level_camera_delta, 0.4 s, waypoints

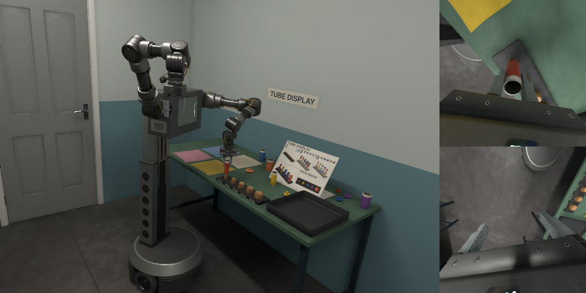R -180 265 1317, 0 100 0, 46 0 89, 110. L 102 717 1909, 0 100 0, 99 0 -17, 31. Base. Camera 1636, 2 30 95, 100 -7 0

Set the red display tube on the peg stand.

R500500500 L500508501500501500495 B500500500
